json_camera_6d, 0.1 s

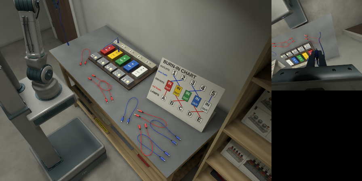R -533 -568 1452, 14 60 79, -41 -69 60, 11. Base. Camera 1164, -1 -66 -75
{"arm": {"position": [-0.533, -0.568, 1.452], "rotation": [-0.901, 0.406, -0.154, -0.412, -0.688, 0.598], "gripper": 0.011}, "base": [0.000, 0.000, 0.000]}

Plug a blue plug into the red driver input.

{"arm": {"position": [-0.533, -0.568, 1.452], "rotation": [-0.901, 0.406, -0.154, -0.412, -0.688, 0.597], "gripper": 0.000}, "base": [0.000, 0.000, 0.000]}
